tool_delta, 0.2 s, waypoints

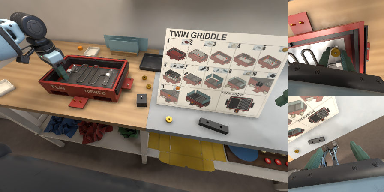R 393 235 161, 0 100 0, 91 0 -41, 80. L -378 354 421, 0 100 -1, -83 1 56, 33. Base. Head 10 50. Camera 430, 0 77 64, 100 0 0

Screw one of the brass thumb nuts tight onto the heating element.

R500500500 L500499500500500498500 B500500500
